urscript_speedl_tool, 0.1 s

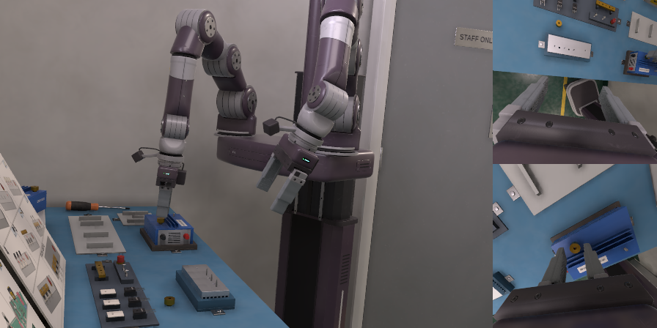R -196 337 1437, -9 100 0, -4 0 100, 34. L 67 215 1124, -42 90 12, -27 -25 93, 94. Base. Camera 431, 1 14 99, 100 -7 0

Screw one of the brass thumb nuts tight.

speedl(in_tool([0.007, 0.012, 0.007, 0.05, -0.18, -1.13]), a=5) # right
rq_move(164) # right
speedl(in_tool([0.000, 0.000, 0.000, 0.00, 0.00, 0.00]), a=5) # left
rq_move(0) # left
set_base([0.000, 0.000, 0.00])
